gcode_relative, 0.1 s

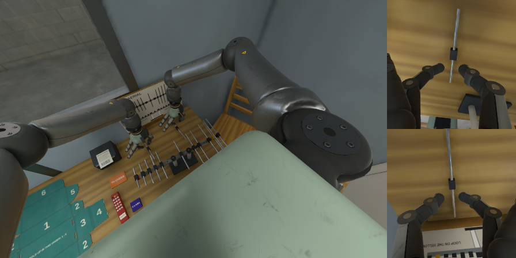R 567 -246 89, 0 5 -100, 1 100 5, 23, tips 0 -21 145, 23 102 129, 0 20 147, -23 103 129. L 545 -11 75, -1 5 -100, 3 -100 -5, 23, tips 0 21 145, 23 -98 133, 0 -20 147, -23 -103 129. Base. Camera 115 -43 760, 43 -32 -84, -59 -81 0

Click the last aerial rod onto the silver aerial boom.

T1 G91 G1 X-0.3 Y-0.4 Z-1.1 A0.0 B0.0 C0.0 S23.8
T2 G91 G1 X-0.3 Y-0.3 Z-0.1 A0.0 B0.0 C0.0 S23.3
